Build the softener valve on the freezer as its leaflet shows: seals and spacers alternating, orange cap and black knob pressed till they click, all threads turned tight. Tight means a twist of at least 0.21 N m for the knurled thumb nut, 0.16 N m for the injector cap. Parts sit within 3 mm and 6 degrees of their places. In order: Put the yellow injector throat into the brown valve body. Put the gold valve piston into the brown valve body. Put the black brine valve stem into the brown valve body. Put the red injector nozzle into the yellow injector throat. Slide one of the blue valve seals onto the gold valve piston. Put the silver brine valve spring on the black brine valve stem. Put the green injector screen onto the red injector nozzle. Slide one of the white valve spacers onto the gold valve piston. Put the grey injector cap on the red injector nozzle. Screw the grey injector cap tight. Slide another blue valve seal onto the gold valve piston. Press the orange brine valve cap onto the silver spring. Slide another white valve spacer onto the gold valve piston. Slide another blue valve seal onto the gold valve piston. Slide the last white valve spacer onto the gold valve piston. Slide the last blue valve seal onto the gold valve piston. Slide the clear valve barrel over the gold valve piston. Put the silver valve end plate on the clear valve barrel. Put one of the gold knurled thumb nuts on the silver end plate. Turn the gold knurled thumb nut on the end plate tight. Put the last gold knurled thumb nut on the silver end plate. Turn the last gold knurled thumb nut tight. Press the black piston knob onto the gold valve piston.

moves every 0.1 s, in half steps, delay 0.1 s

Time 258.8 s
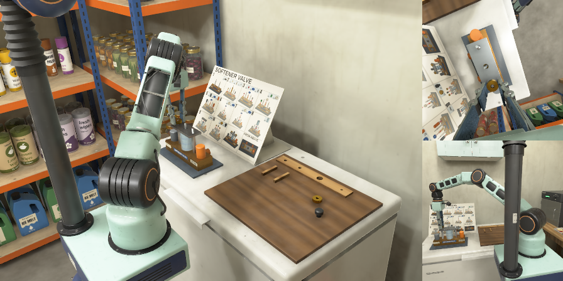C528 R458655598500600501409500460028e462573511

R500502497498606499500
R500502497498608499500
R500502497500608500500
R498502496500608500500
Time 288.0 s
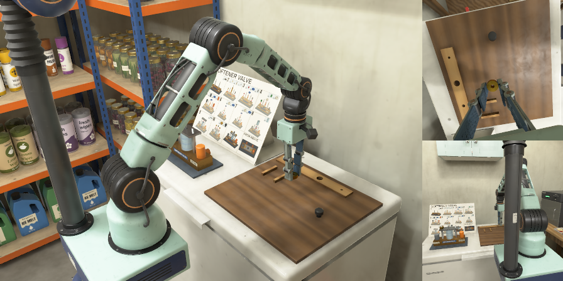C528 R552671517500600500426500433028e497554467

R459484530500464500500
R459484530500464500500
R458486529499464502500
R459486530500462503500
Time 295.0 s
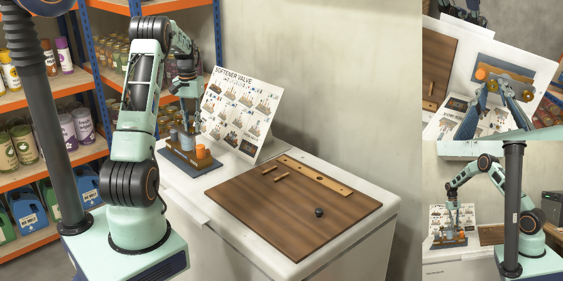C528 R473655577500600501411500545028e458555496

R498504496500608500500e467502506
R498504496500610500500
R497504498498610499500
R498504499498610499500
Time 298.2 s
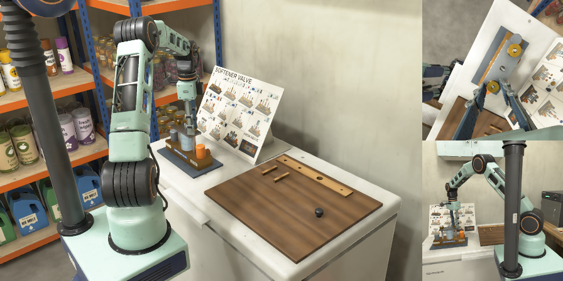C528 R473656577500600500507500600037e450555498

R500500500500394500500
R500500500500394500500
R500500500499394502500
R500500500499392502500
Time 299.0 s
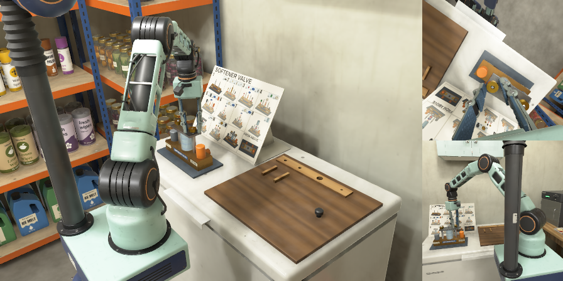C528 R473656577500600500400500499037e460555496

R500500500499394502500
R501500498500394500500
R500502500500394500500
R500500500500394500500
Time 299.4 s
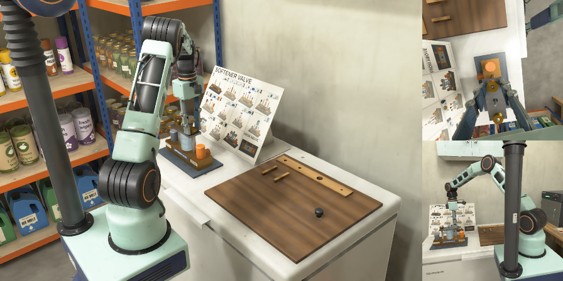C528 R473656577500600500432500427037e466556495

R500500500500394500500
R500500500500392500500
R500500500500392500500
R502500501500392503500
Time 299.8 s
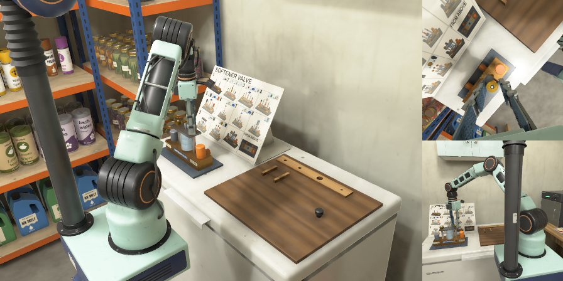C528 R473656577501600500507500400037e471557494

R500500500500394503500
R500500500500394500500
R500500500500392500500
R500500500502394501500e520508497
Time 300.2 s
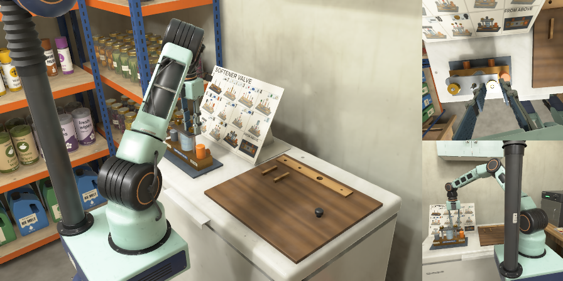C528 R473656577500600500578500438037e478560494

R501500498502402501500
R500500500500440500500
R500500500500480500500
hold
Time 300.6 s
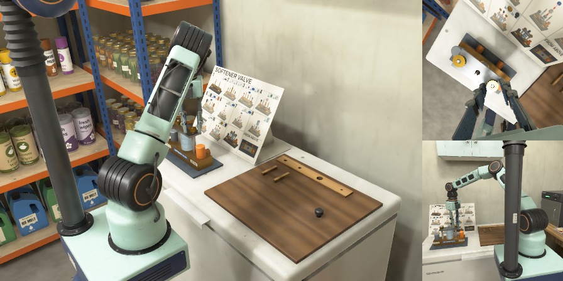C528 R473656577500600500600500499037e482561493

hold
R500500500500500500463
hold
hold
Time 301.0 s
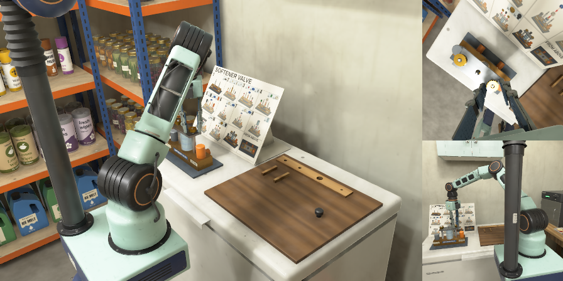C528 R473656577500600500600500500034e482561493

hold
hold
hold
R500500500500524500500
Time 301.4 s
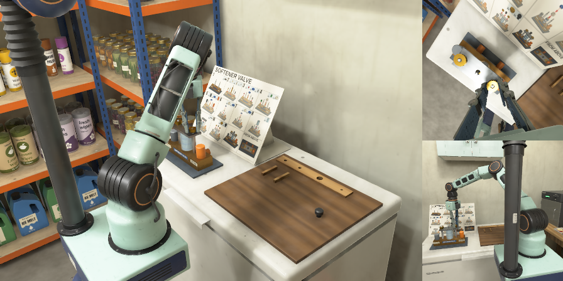C528 R473656577500600500600500501027e482561493

R500500500500568500500
R500500500498598499500
R500502500498606499500
R500502500500608500500
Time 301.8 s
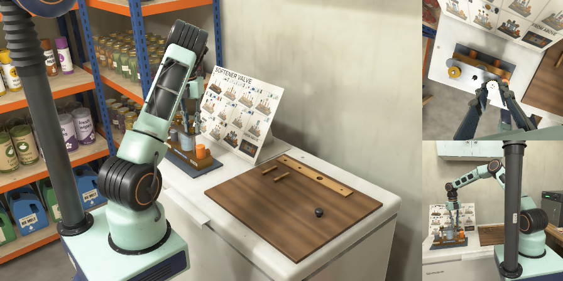C528 R473656577500600500591500458027e479560493

R500502500498608499500
R500502500498606499500
R501502498498608499500
R501502498498606499500
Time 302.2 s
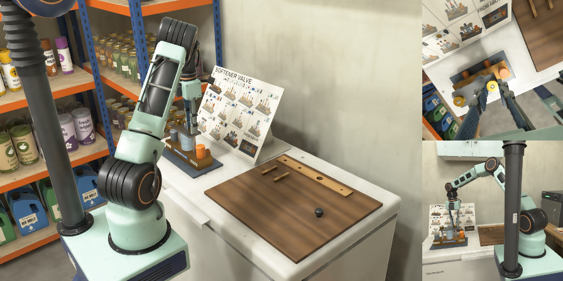C528 R473656577500600500530500405027e473557494

R501502498498606499500
R501502498498606499500
R501502498498606499500
R501502498498606499500
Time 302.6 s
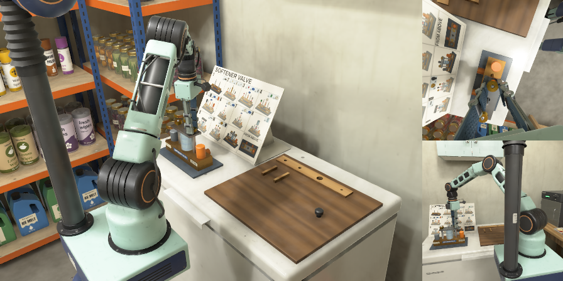C528 R473656577500600501451500413027e467556495

R500502497498606499500
R501502496497608500500
R501502496497608500500
R500502497498608499500
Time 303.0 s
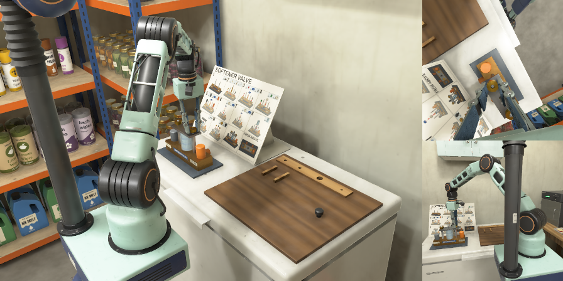C528 R473656577500600501403500476027e462555495

R500502497498606499500
R500502497497606500500
R498502496497606500500
R498502496498606499500
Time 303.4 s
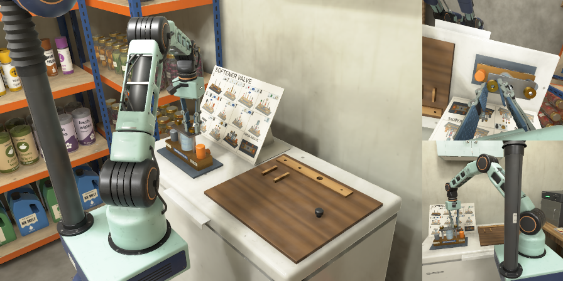C528 R473656577500600500416500555027e456555497

R498502496500606500500
R498502496500606500500
R497502498498608499500
R497502498498606499500
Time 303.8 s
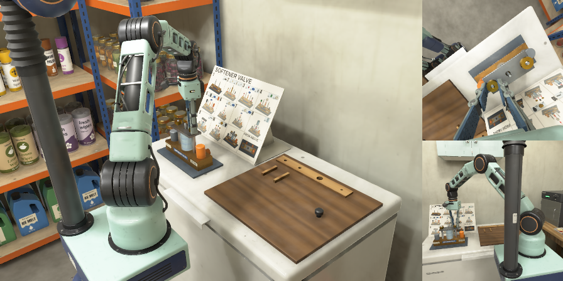C528 R473656577500600501483499599027e451555497

R497502498500608500500
R498502499500606500500
R498502499498608499500
R498502499498606499500
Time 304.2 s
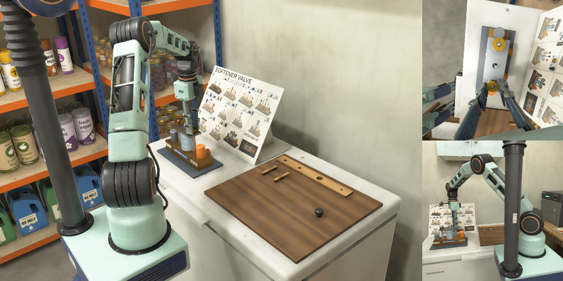C528 R473656577500600501560499580027e446556499

R497502500500606500500
R498502499500606500500e469512510
R498502499500608500500
R500502500500582500500
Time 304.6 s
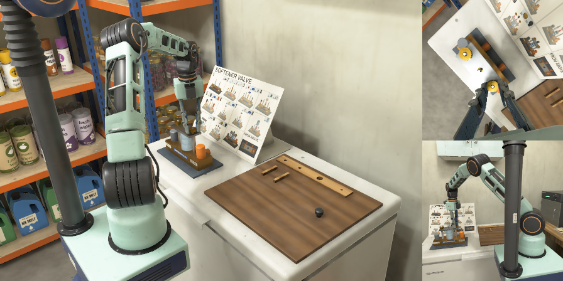C528 R473656577500600500599500510027e439558500

R500500500500540500500
hold
hold
R500500500500500500510
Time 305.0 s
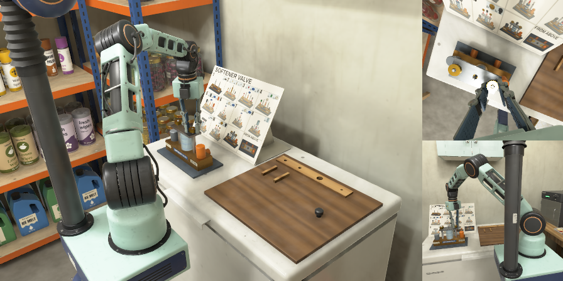C528 R473656577500600501596500473027e437559501

hold
hold
hold
R500500500500492500500
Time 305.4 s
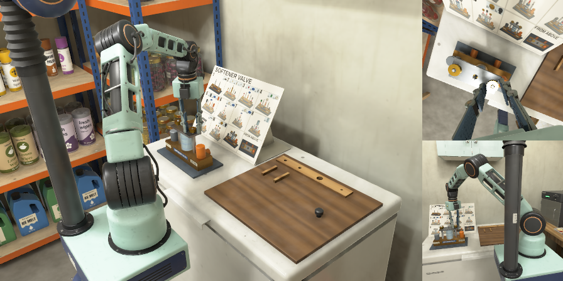C528 R473656577500600501596500473037e437559501

R500500500500454500500
R500500500500414500500
R502500501500398500500
R500500500500392500500
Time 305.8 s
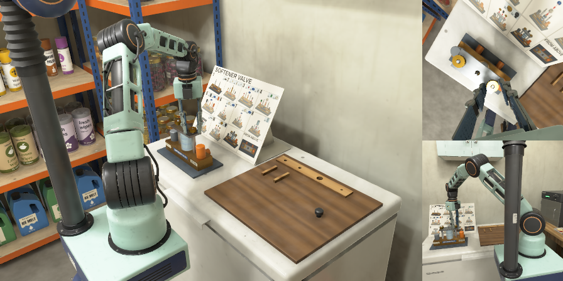C528 R473656577500600500600500506037e439558500

R500500500500392500500
R500500500500392500500
R500500500499392502500
R500500500499394502500
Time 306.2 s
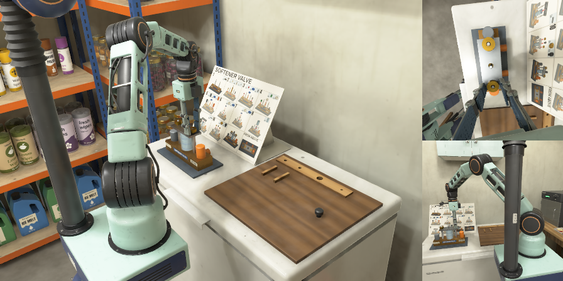C528 R473656577500600500563500578037e445556499

R500500500500392500500
R500500500500394500500
R500500500500394500500
R502500501502394501500
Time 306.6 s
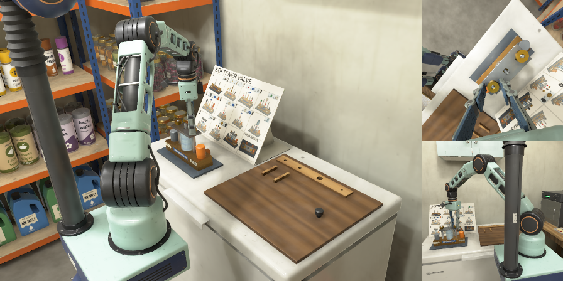C528 R472656577500600500486500599037e451555498

R500500500500394503500
R500498500499394502500
R500500500500394500500
R500500500500392500500
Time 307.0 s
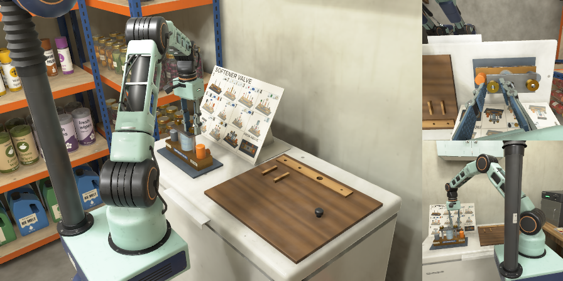C528 R473656577500600500419500558037e457555497

R500500500500394500500e517500497
R500500500500394500500
R500500500500392500500
R500500500499394502500
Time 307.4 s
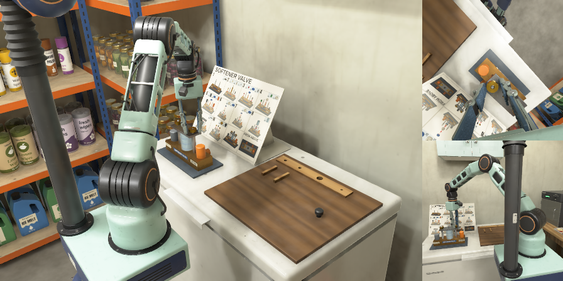C528 R473656577500600500402500479037e461555496

R500500500499392502500
R500500500502394501500
R500500500502394501500
R500500500500394500500
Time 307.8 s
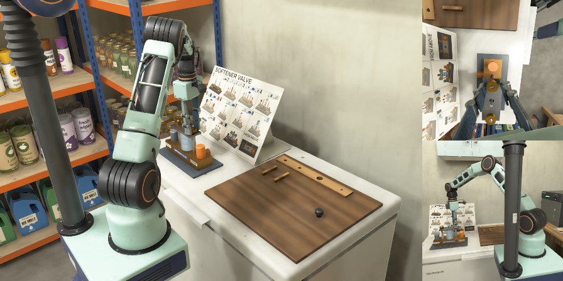C528 R473656577500600500448500414037e467556495

R500500500500392500500
R500500500500392500500
R500502500500394500500
R500502500500394500500
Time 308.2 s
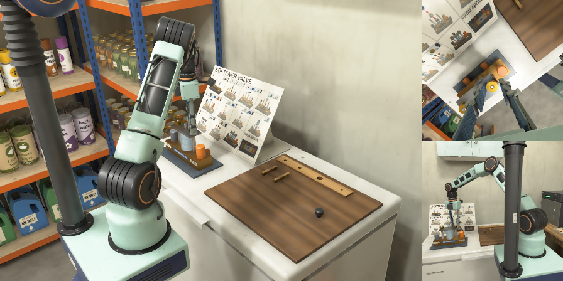C528 R473656577500600500527500404037e473558494

R500500500502394501500
R500500500502394501500
R500500500500394500500
R500500500500400500500
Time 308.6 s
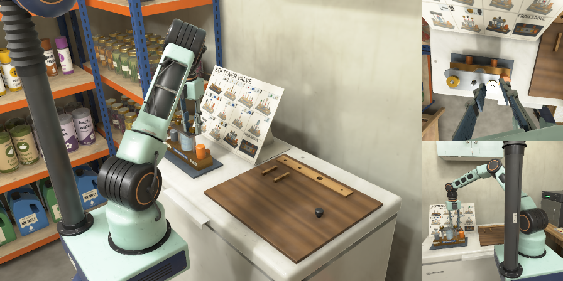C528 R473656577500600501589500454037e479560493

R500500500500438500500
hold
hold
R500500500
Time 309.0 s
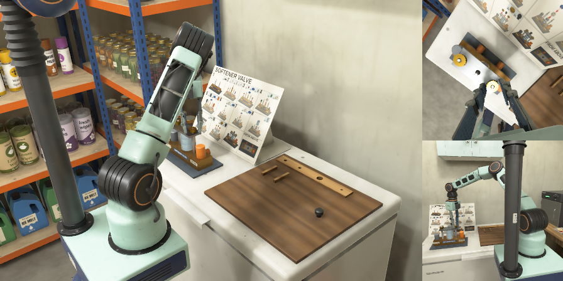C528 R473656577500600500600500501037e482562493

R500500500500500500463
hold
hold
hold
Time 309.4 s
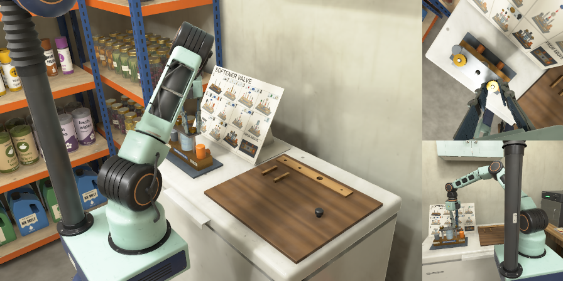C528 R473656577500600500600500501028e482562493

hold
hold
R500500500500508500500
R500500500500546500500
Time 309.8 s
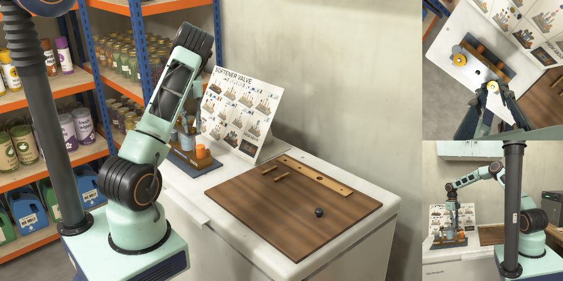C528 R473656577500600500600500500027e482562493

R500500500500586500500
R500500500500604500500
R500500500500606500500
R500500500500608500500
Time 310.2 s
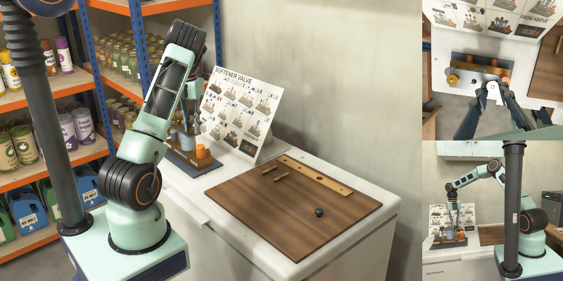C528 R473656577500600500580500440027e479560493

R500500500498606499500
R500500500498606499500
R501500498500608500500
R501500498500608500500
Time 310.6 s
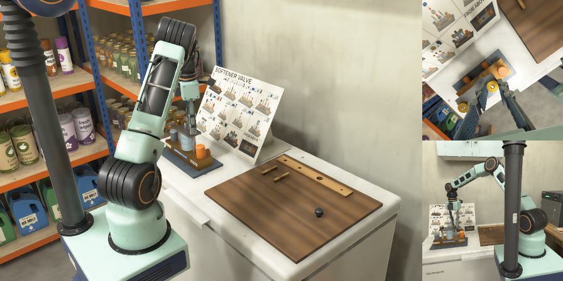C528 R473656577500600500511500401027e473557494

R501500498498608499500
R501500498498608499500
R501500498498606499500
R500500497498606499500
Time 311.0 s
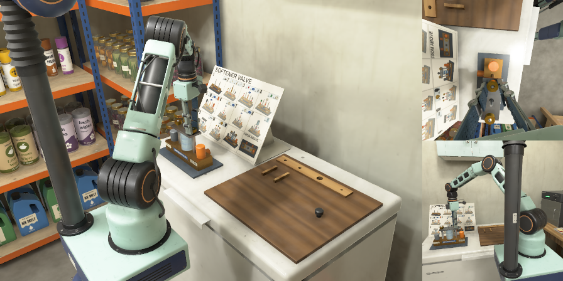C528 R473656577500600500434500424027e467556495

R500500497498606499500
R500500497500608500500
R500500497500608500500
R500500497497606500500
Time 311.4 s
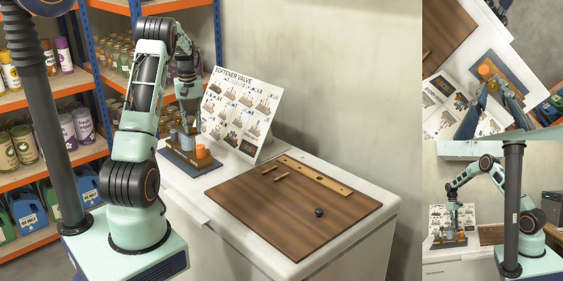C528 R473656577500600501400500497027e462555496

R500500497497606500500
R500500497500608500500e468500507
R500500497500606500500
R500500497498606499500
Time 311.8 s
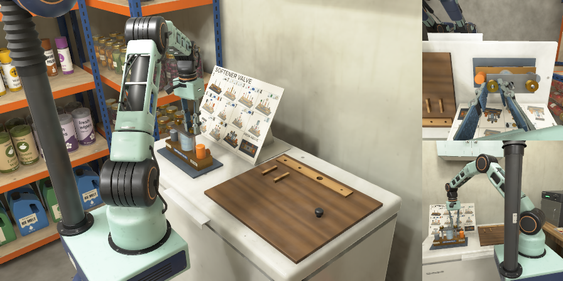C528 R473656577500600500429500571027e456555497

R498500496498608499500
R497500498498606499500
R498500499498606499500
R498500499500606500500
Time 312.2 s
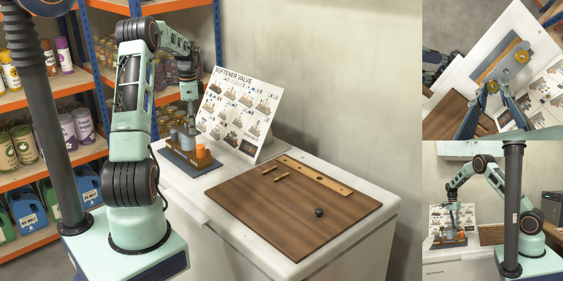C528 R473656577500600500504500600027e450555498

R498500499500606500500
R498500499498606499500
R498500499498606499500
R498500499500606500500
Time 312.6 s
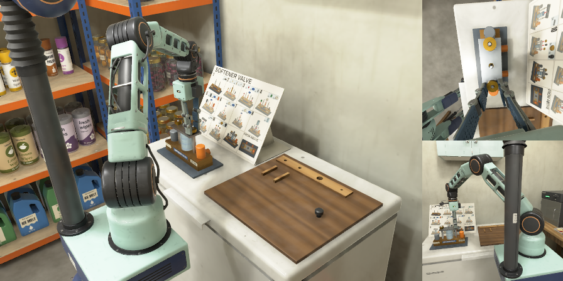C528 R473656577500600500575500566027e445556499

R498500499500608500500
R498500499500608500500
R498500499500600500500
R500500500500562500500
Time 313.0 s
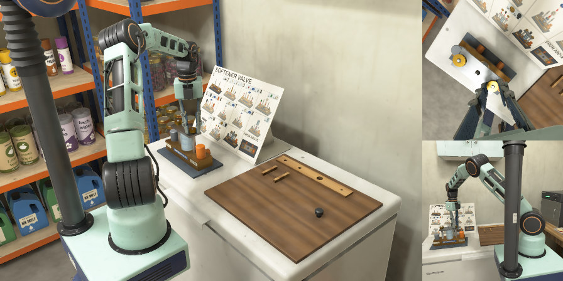C528 R473656577500600500600500490027e439558500

hold
hold
hold
R500500500500500500510
hold
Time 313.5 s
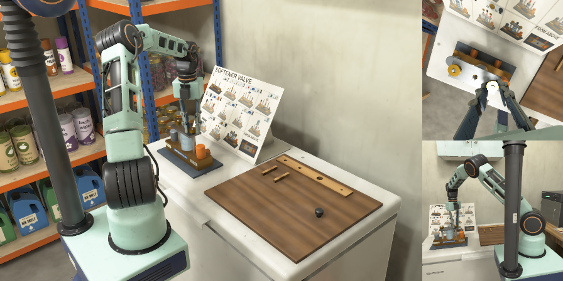C528 R473656577500600501596500473027e437559501

hold
hold
R500500500500476500500
R500500500500434500500
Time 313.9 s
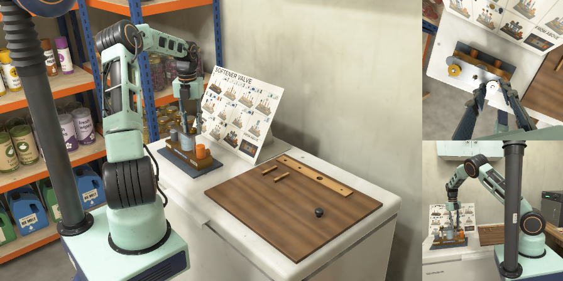C528 R473656577500600501596500473037e437559501

R501500498500404500500
R500500500500396500500
R500500500500394500500
R500500500500394500500
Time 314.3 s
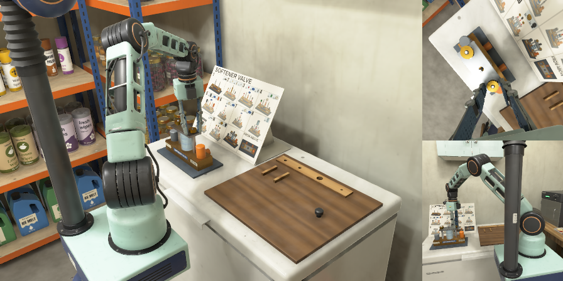C528 R473656577500600500594500535037e442557500

R500500500500394500500e520496497
R500500500500394500500
R500500500499394502500
R500498500499396502500
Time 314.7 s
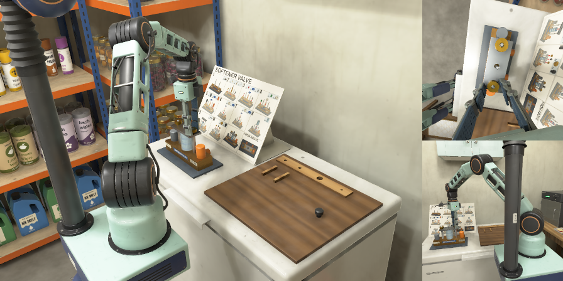C528 R472656577500600500539500592037e447556499

R500500500500396500500
R500500500502394501500
R500500500500396503500
R502500501500396500500
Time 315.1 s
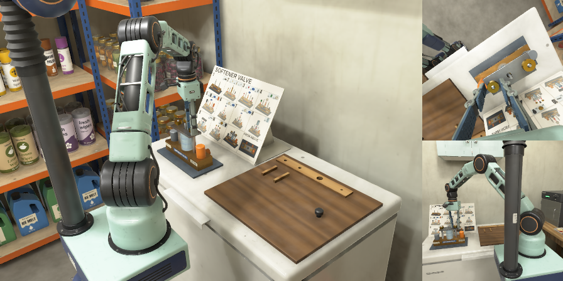C528 R473656577500600500460500592037e452555497

R500500500500396500500
R500500500500394500500
R500500500500394500500
R500500500500396500500
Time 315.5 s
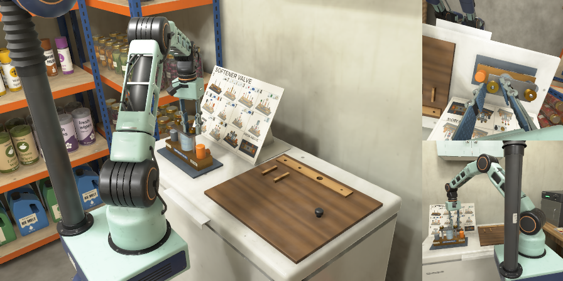C528 R473656577500600500406500535037e458555496

R500500500499396502500
R500500500499396502500
R500500500502396501500
R500500500502394501500
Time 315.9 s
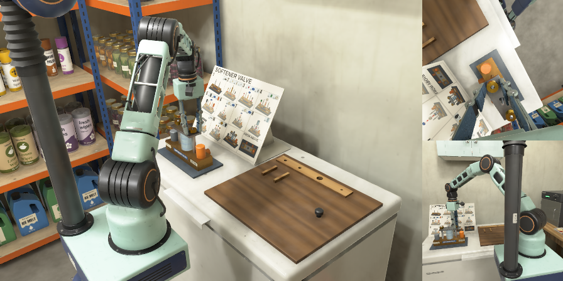C528 R473656577500600500410500457037e464556496

R500500500500394500500
R500500500500394500500
R500500500500396500500e518504498
R500500500500396500500
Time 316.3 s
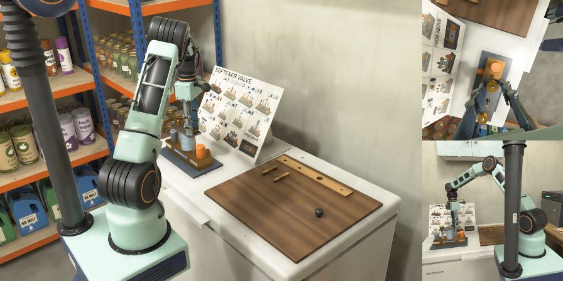C528 R473656577500600500469500405037e469557495

R500500500500396500500
R500500500500396500500
R500500500502396501500
R500500500502394501500
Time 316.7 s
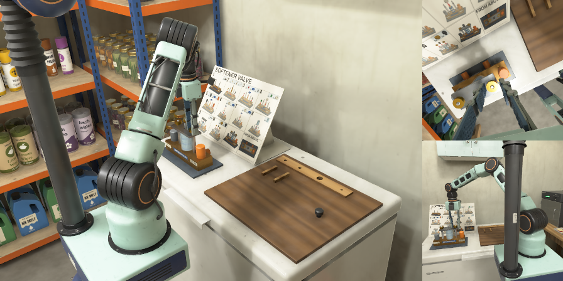C528 R473656577500600500547500412037e474558494

R501500498500394500500
R500500500500396500500
R499500502500418500500
R500502500500460500500
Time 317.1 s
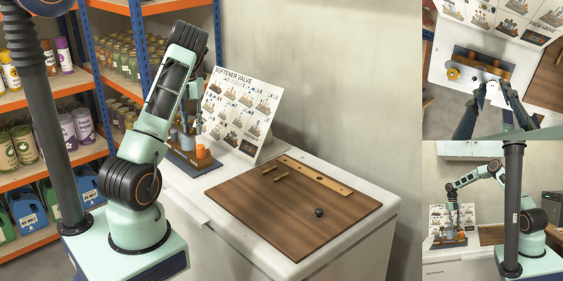C528 R473656577500600500596500473037e480561493

R500500500
hold
hold
R500500500500502500462
